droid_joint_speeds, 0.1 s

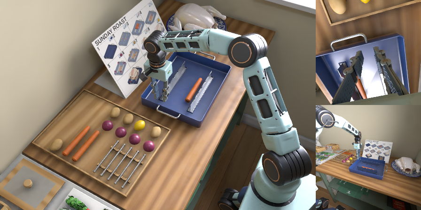R joints 39 46 34 78 -26 69 -93, 563 -187 94, -8 0 -100, 100 1 -8, 29. Torso joints 351. Base. Camera 130 609 1148, 31 -55 -78, -87 -49 0

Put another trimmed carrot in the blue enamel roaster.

[-0.40, 0.08, 0.01, -0.14, 0.01, -0.04, 0.35, 0.78, 0.000, 0.000, 0.000, 0.00]
